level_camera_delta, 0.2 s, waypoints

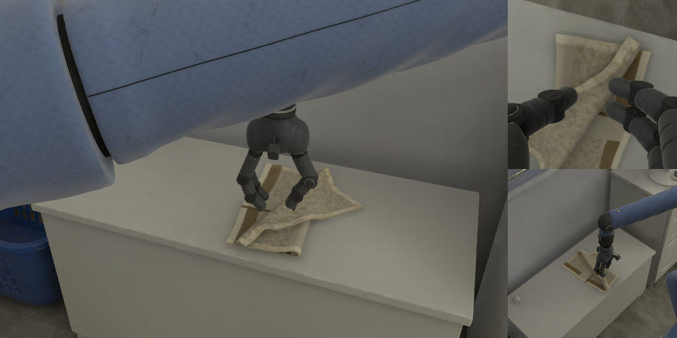R 41 572 823, 0 100 -1, -98 0 20, 33, tips 0 -28 176, 15 27 178, -15 27 178. Camera 1120, 0 53 85, 100 0 0

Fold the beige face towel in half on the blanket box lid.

R580500550501499500501t500500500i500501500m500501500
